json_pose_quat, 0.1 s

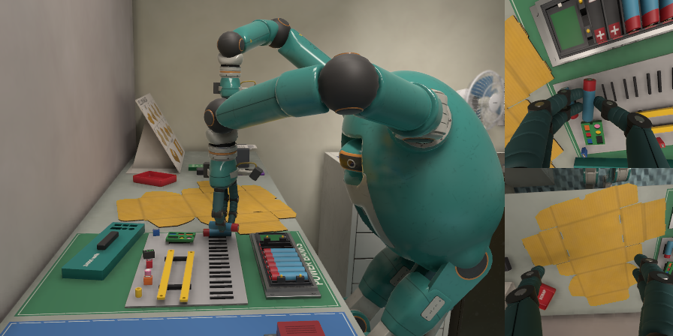R 465 -130 211, 0 0 -100, 0 100 0, 126, tips 0 -75 146, 12 74 147, -12 74 147. L 493 212 55, -3 -8 -100, 32 94 -9, 13, tips 0 15 145, 12 -15 147, -12 -15 146. Base. Camera 538 1155 386, -11 -97 -22, -99 10 3
{"right": {"position": [0.465, -0.130, 0.211], "rotation": [0.001, 0.000, 1.000, 0.000], "gripper": 0.126, "thumb": [0.000, -0.075, 0.146], "index": [0.012, 0.074, 0.147], "middle": [-0.012, 0.074, 0.147]}, "left": {"position": [0.493, 0.212, 0.055], "rotation": [0.010, -0.165, -0.985, 0.042], "gripper": 0.013, "thumb": [0.000, 0.015, 0.145], "index": [0.012, -0.015, 0.147], "middle": [-0.012, -0.015, 0.146]}, "base": [0.000, 0.000, 0.000]}

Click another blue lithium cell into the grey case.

{"right": {"position": [0.465, -0.130, 0.210]}, "left": {"position": [0.478, 0.220, 0.059], "rotation": [0.022, -0.358, -0.932, 0.058], "gripper": 0.000, "thumb": [0.000, 0.007, 0.142], "index": [0.012, -0.008, 0.144], "middle": [-0.012, -0.009, 0.144]}}
